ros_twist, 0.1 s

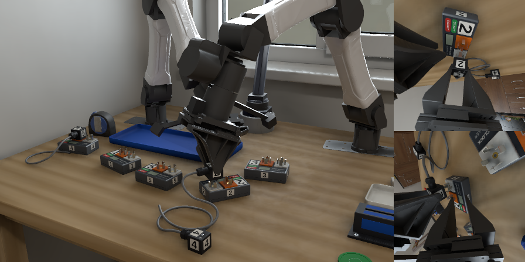R 405 26 45, 51 51 -69, -48 -49 -72, 25. L 446 53 72, 29 -28 -92, 71 70 2, 27. Camera 1159 346 408, -86 -40 -33, -41 91 -2

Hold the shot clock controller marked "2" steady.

right_twist: {linear: {x: 0.012, y: 0.011, z: -0.016}, angular: {x: 0.05, y: -0.03, z: -0.03}}
right_gripper: {position: 0.025}
left_twist: {linear: {x: -0.001, y: -0.006, z: -0.012}, angular: {x: -0.03, y: 0.00, z: -0.05}}
left_gripper: {position: 0.023}
